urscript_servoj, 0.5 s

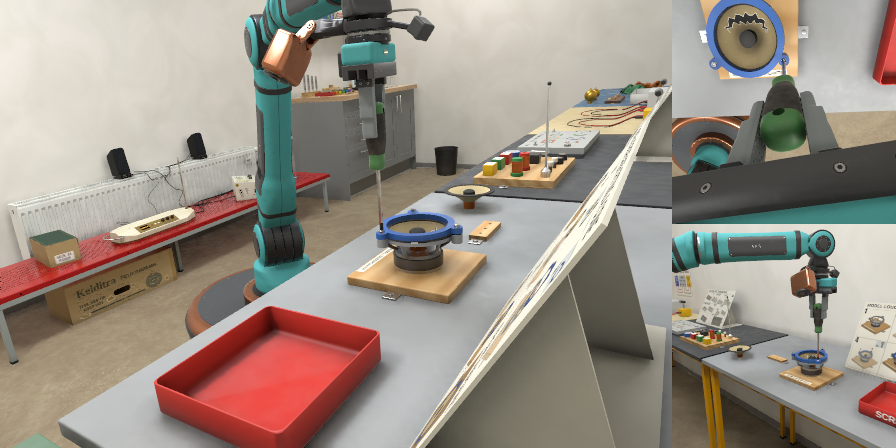R joints 14 14 75 0 91 134, 775 -171 257, 0 0 -100, 54 -84 0, 31. Camera 1368 -646 346, -80 53 -30, 57 82 -8
servoj([0.2363, 0.2378, 1.3111, 0.0049, 1.5892, 2.3400])
rq_move(182)

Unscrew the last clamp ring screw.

servoj([0.2369, 0.2389, 1.3154, 0.0063, 1.5827, 1.1121])
rq_move(205)
